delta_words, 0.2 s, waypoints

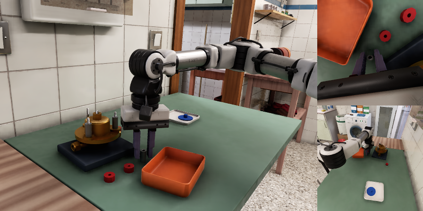R -22 297 570, 0 100 -1, -96 0 -28, 22. Base. Camera 1183, 2 29 96, 100 -5 0

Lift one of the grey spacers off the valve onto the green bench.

R down 1 tipaway 0 open 6 B500500500
